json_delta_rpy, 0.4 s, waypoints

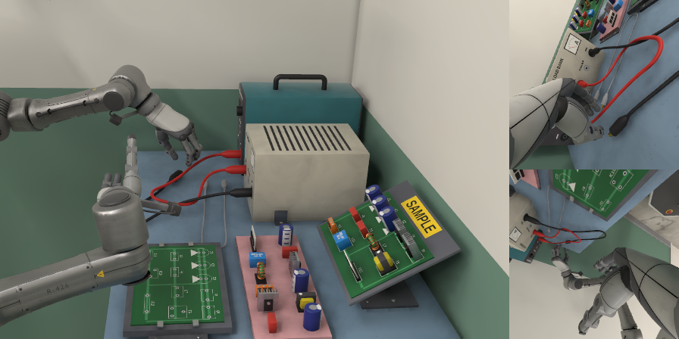R 516 19 225, 6 88 47, -26 47 -84, 104, tips 9 -10 133, 25 112 135, 7 113 135, -11 113 131. L 619 417 66, 23 30 -92, -85 53 -4, 29, tips 15 -28 134, 26 -73 135, 7 -73 135, -11 -44 71. Base. Camera 604 -1140 723, 12 91 -40, 99 -11 4

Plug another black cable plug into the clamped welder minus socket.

{"right": {"position": {"x": 0.4, "y": -0.5, "z": -0.4}, "rotation": {"roll": 0.0, "pitch": 0.1, "yaw": 0.0}, "index": {"index_x": 0.0, "index_y": -0.1, "index_z": 0.0}, "ring": {"ring_x": 0.0, "ring_y": -0.1, "ring_z": 0.0}}, "left": {"position": {"x": -10.6, "y": 17.7, "z": -4.2}, "rotation": {"roll": -0.3, "pitch": -0.3, "yaw": 5.1}, "thumb": {"thumb_x": -0.3, "thumb_y": -0.1, "thumb_z": 0.0}, "index": {"index_x": -0.2, "index_y": -0.8, "index_z": 0.5}, "middle": {"middle_x": -0.1, "middle_y": -0.1, "middle_z": -0.5}, "ring": {"ring_x": 0.0, "ring_y": -0.4, "ring_z": -0.5}}, "base": {"forward": -0.2, "left": -0.4, "turn_left": 0.0}}
